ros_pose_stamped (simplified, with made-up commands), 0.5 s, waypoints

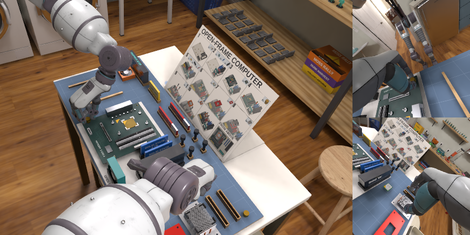R 750 -416 180, 0 -1 -100, 92 40 0, 48, tips 22 24 154, 30 92 155, 6 92 155. L 590 43 56, -1 -2 -100, 97 26 -1, 3, tips 22 -42 153, 24 -76 155, 9 -56 79. Camera 501 -738 926, 33 58 -75, 91 -41 8
right_pose: {position: {x: 0.7501, y: -0.4163, z: 0.1802}, orientation: {x: 0.549, y: 0.836, z: -0.002, w: 0.004}}
right_gripper: {position: 0.0476}
right_thumb: {thumb_x: 0.0217, thumb_y: 0.0238, thumb_z: 0.1538}
right_index: {index_x: 0.0300, index_y: 0.0917, index_z: 0.1549}
right_middle: {middle_x: 0.0061, middle_y: 0.0918, middle_z: 0.1546}
left_pose: {position: {x: 0.5901, y: 0.0426, z: 0.0564}, orientation: {x: 0.610, y: 0.793, z: -0.012, w: 0.005}}
left_gripper: {position: 0.0030}
left_thumb: {thumb_x: 0.0223, thumb_y: -0.0423, thumb_z: 0.1525}
left_index: {index_x: 0.0243, index_y: -0.0758, index_z: 0.1551}
left_middle: {middle_x: 0.0087, middle_y: -0.0557, middle_z: 0.0791}

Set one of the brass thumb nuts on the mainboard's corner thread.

right_pose: {position: {x: 0.7499, y: -0.4156, z: 0.1803}, orientation: {x: 0.549, y: 0.836, z: -0.002, w: 0.004}}
right_gripper: {position: 0.0478}
right_thumb: {thumb_x: 0.0218, thumb_y: 0.0238, thumb_z: 0.1538}
right_index: {index_x: 0.0300, index_y: 0.0919, index_z: 0.1549}
left_pose: {position: {x: 0.5903, y: 0.0428, z: 0.0589}, orientation: {x: 0.618, y: 0.786, z: -0.010, w: 0.007}}
left_gripper: {position: 0.0006}
left_thumb: {thumb_x: 0.0234, thumb_y: -0.0492, thumb_z: 0.1506}
left_index: {index_x: 0.0257, index_y: -0.0661, index_z: 0.1523}
left_middle: {middle_x: 0.0087, middle_y: -0.0549, middle_z: 0.0797}
